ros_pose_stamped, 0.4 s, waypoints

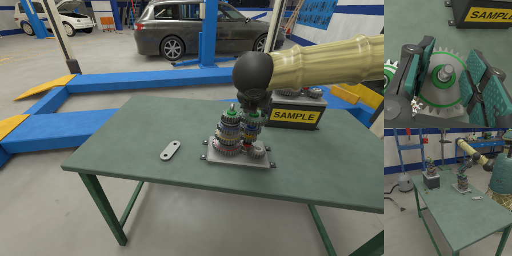R 589 -324 214, 56 -49 -67, -65 -76 0, 44. Base. Head -11 35. Camera 136 -18 483, 80 -16 -58, -20 -98 0
pose: {position: {x: 0.5889, y: -0.3241, z: 0.2143}, orientation: {x: 0.857, y: -0.317, z: 0.380, w: 0.143}}
gripper: {position: 0.0436}
base: {forward: 0.0000, left: 0.0000, turn_left: 0.000}
head: {pan: -0.198, tilt: 0.615}

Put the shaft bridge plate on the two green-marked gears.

pose: {position: {x: 0.5859, y: -0.3228, z: 0.2149}, orientation: {x: 0.857, y: -0.317, z: 0.379, w: 0.143}}
gripper: {position: 0.0555}
